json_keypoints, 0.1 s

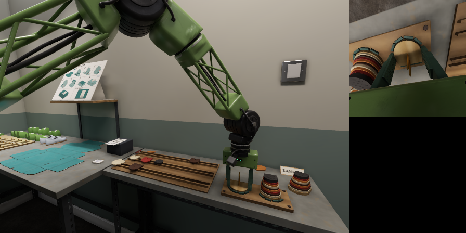R 954 -170 17, 1 1 -100, -49 87 0, 61. Base. Camera 461 -479 357, 56 81 -14, 82 -57 -2
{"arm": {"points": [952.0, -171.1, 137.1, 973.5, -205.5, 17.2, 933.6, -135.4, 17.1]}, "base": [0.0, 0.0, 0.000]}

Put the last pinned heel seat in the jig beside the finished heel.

{"arm": {"points": [951.9, -171.2, 136.3, 977.1, -212.2, 16.4, 929.8, -128.9, 16.2]}, "base": [0.1, 0.0, 0.000]}
